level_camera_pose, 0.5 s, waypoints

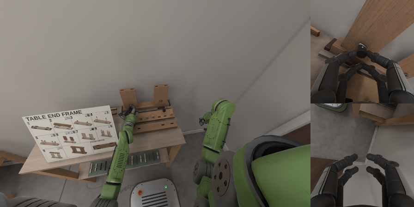R 349 642 358, 7 99 16, -42 -11 90, 20, tips 19 -18 147, 18 18 146, -18 18 147, -18 -18 147. L -174 627 486, -3 24 97, 80 -58 16, 18, tips 19 15 146, 18 -19 146, -18 -4 146, -18 6 145. Base. Camera 1556, 0 75 66, 100 0 0
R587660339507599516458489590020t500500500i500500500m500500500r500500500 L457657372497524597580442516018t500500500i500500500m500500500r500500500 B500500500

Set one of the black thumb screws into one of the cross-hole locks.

R587661339507599516458489590020 L457657373497524597580442516003t500472484i500539476m500538470r500464472
